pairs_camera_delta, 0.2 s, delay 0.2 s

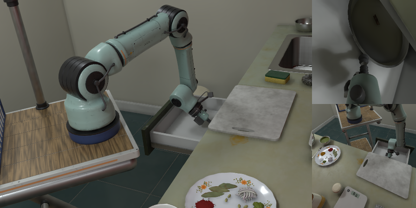R 258 97 1603, 76 65 6, 22 -17 -96, 40. Camera 883, -11 -88 -47

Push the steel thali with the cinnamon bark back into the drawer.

position x=+2 y=-10 z=-10 rotation rx=-1.3 ry=+1.7 rz=-2.9
